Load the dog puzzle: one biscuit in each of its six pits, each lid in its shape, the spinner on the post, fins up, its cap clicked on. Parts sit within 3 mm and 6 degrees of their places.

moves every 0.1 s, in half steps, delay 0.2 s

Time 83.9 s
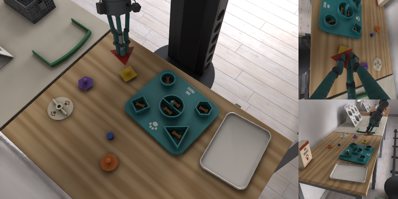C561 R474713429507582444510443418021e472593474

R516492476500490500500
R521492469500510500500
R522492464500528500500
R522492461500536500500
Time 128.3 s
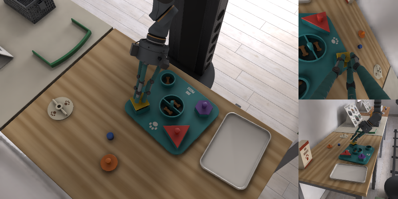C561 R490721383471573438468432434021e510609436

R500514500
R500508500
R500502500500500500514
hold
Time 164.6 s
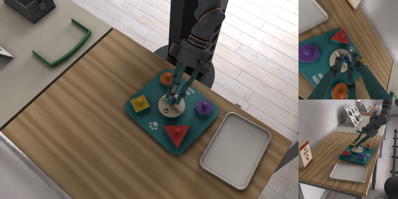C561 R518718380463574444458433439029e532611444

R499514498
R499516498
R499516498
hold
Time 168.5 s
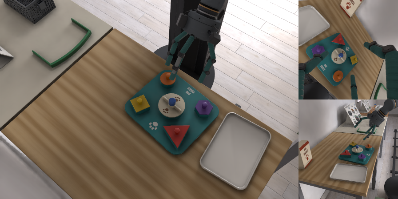C561 R523693388463574444458433439128e530590454

hold
hold
hold
hold
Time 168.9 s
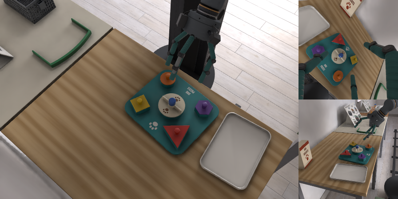C561 R523693388463574444458433439128e530590454

done
